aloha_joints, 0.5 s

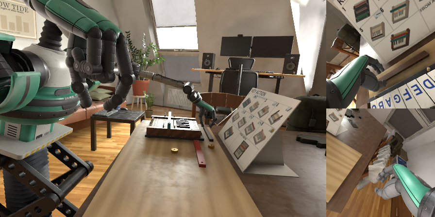R joints 140 97 -89 123 -90 90 -153, 421 -383 302, 1 0 -100, 100 -1 1, 21, tips 15 29 125, 24 65 126, 7 65 126, -10 40 66, -21 39 60. L joints 108 68 -109 74 85 -38 17, 645 481 50, 5 0 -100, -99 -10 -5, 25, tips 14 -27 125, 24 -66 126, 6 -67 126, -10 -41 66, -22 -39 59. Torso joints 163. Base. Camera 545 -659 352, -12 97 -20, 99 14 5
[1.887, 1.195, -1.903, 1.295, 1.487, -0.660, 0.289, 0.26, 0.014, -0.027, 0.125, 0.024, -0.066, 0.126, 0.006, -0.067, 0.126, -0.010, -0.041, 0.066, -0.022, -0.039, 0.059, 2.443, 1.695, -1.551, 2.150, -1.573, 1.570, -2.675, 0.22, 0.015, 0.029, 0.125, 0.024, 0.065, 0.126, 0.007, 0.065, 0.126, -0.010, 0.040, 0.066, -0.021, 0.039, 0.060, 0.163, 0.000, 0.000, 0.000]

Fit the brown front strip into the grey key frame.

[1.831, 1.174, -1.908, 1.271, 1.470, -0.603, 0.318, 0.26, 0.015, -0.026, 0.125, 0.023, -0.067, 0.126, 0.006, -0.067, 0.126, -0.010, -0.041, 0.066, -0.021, -0.039, 0.059, 2.442, 1.695, -1.552, 2.150, -1.573, 1.570, -2.675, 0.22, 0.015, 0.029, 0.125, 0.024, 0.065, 0.126, 0.007, 0.065, 0.126, -0.010, 0.040, 0.065, -0.022, 0.039, 0.059, 0.163, 0.000, 0.000, 0.000]
